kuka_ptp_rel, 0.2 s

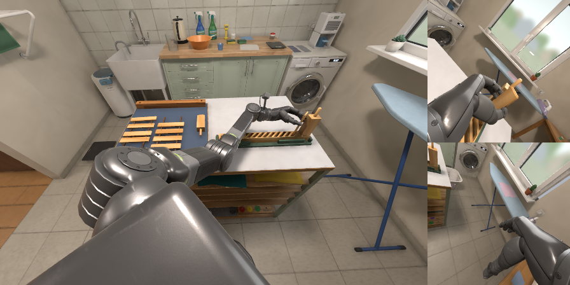R joints 3 80 46 119 89 -103 23, 317 -440 1193, 0 0 -100, 100 0 0, 96, tips 15 -12 123, 21 106 124, 4 106 125, -13 107 122, -28 104 102. L joints 48 9 12 45 80 -62 1, 682 171 982, 10 -99 -13, -99 -10 -2, 27, tips 15 -25 124, 24 -67 125, 6 -67 125, -10 -43 56, -22 -42 51. Torso joints 324. Base. Head 48 48. Camera 54 57 1413, 43 50 -75, 74 -67 -2

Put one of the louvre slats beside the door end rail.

L: PTP_REL {A1 -0.11, A2 -0.05, A3 0.01, A4 0.10, A5 0.00, A6 0.02, A7 -0.01}
L: GRIP(32.0)
L: SET_thumb({thumb_x -1.4, thumb_y 15.3, thumb_z 3.3})
L: SET_index({index_x -0.1, index_y -9.2, index_z 2.0})
L: SET_middle({middle_x 0.2, middle_y -8.6, middle_z 2.2})
